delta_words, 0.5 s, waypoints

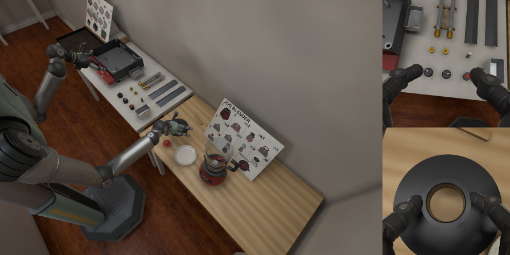R -85 1031 669, 33 77 54, 85 0 -52, 49, tips 0 -35 144, 23 89 140, 0 32 146, -23 90 139. L -531 756 906, 46 74 49, 72 1 -70, 53, tips 0 37 145, 23 -100 131, 0 -34 146, -23 -98 133. Base. Camera 1131, 0 84 54, 100 0 0

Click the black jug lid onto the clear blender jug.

R right 25 up 115 near 47 tipnear 6 cw 18 tipleft 4 close 15t500520495i500494503m500470490r500498500 L right 0 tipaway 0 open 1t500500500i500497497m500500500r500495495 B500500500
